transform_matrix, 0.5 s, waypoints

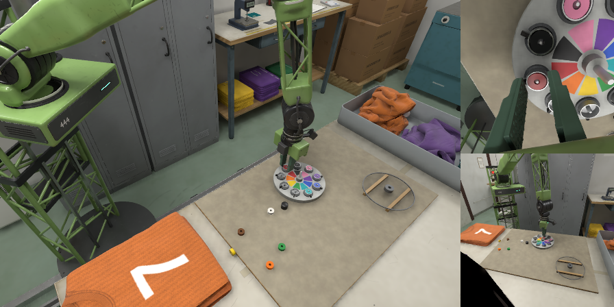R 806 150 36, 0 0 -100, 76 -65 0, 26. Base. Camera 779 -555 741, -18 71 -68, 97 24 -1
matrix: 0.648 0.762 -0.002 0.806 0.762 -0.648 0.000 0.150 -0.002 -0.002 -1.000 0.036; gripper: 0.026
base: 0.000 0.000 0.000

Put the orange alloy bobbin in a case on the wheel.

matrix: 0.648 0.761 -0.001 0.806 0.761 -0.648 -0.001 0.125 -0.001 0.000 -1.000 0.060; gripper: 0.034
